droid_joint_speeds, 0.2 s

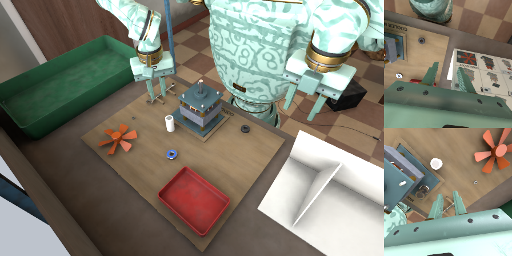R joints 114 34 -97 113 -115 103 -13, 460 -116 926, 0 0 -100, 85 -52 0, 24. L joints 152 65 -117 137 151 -108 102, 352 260 1010, 1 0 -100, -1 100 0, 46. Torso joints 225. Base. Camera 777 320 1375, -47 -44 -76, -66 75 -3

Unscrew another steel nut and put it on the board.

[-0.06, -0.14, 0.32, 0.20, -0.10, 0.33, 2.08, 0.78, 0.00, 0.00, 0.00, 0.00, 0.00, 0.00, 0.00, 0.59, 0.000, 0.000, 0.000, 0.00]
